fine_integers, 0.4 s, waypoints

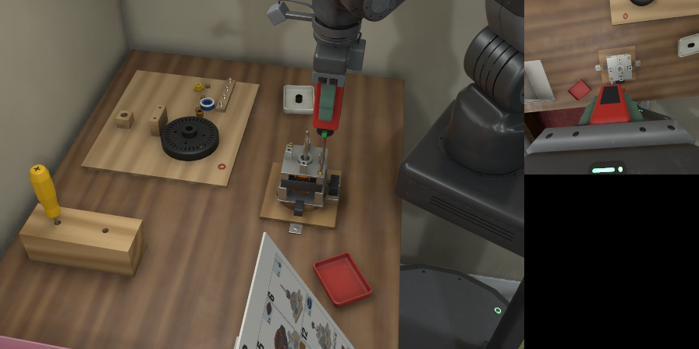R 271 225 1054, 0 0 -100, 42 -91 0, 42. Camera -86 896 1633, 42 -58 -70, -81 -59 1
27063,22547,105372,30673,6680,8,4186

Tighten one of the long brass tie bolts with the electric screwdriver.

26953,22490,104541,30679,6680,1,3345
